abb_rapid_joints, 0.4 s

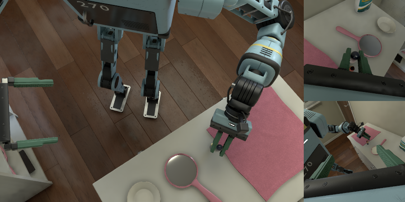R joints 91 21 -40 83 -59 89 -38, 469 -18 426, -37 84 -40, 93 35 -13, 110. L joints -11 48 19 131 -135 53 9, 408 397 105, 73 -15 -67, -21 -98 -1, 19. Torso joints 466. Camera 595 221 976, -33 -6 -94, -21 98 1
T_ROB_R: MoveAbsJ [91.1,20.7,-40.1,83.4,-59.0,89.1,-38.3], vmax, fine, tool0;
T_ROB_R: g_MoveTo 110.0;
T_ROB_L: MoveAbsJ [-10.8,47.8,19.3,131.1,-135.0,53.1,8.5], vmax, fine, tool0;
T_ROB_L: g_MoveTo 18.9;
Set_torso [465.6];

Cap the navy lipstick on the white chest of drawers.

T_ROB_R: MoveAbsJ [91.1,20.7,-40.1,83.5,-58.9,89.1,-38.3], vmax, fine, tool0;
T_ROB_L: MoveAbsJ [-12.8,47.0,20.5,131.9,-135.1,52.6,8.0], vmax, fine, tool0;
T_ROB_L: g_MoveTo 0.0;
